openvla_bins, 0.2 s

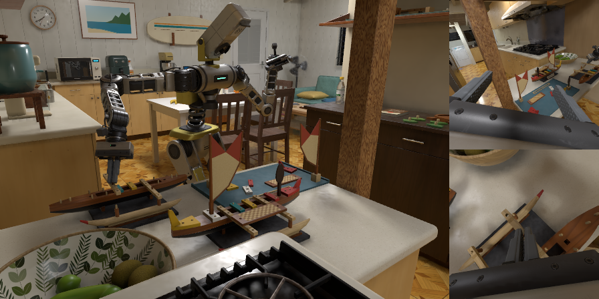R -359 96 1033, 2 95 -31, -100 1 -3, 5. L 282 -435 1645, 0 36 -93, -92 36 14, 110. Base. Camera 1276, 0 -96 -29

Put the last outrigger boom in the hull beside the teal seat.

125 142 123 128 125 127 0 128 128 128 128 128 128 255 128 128 128
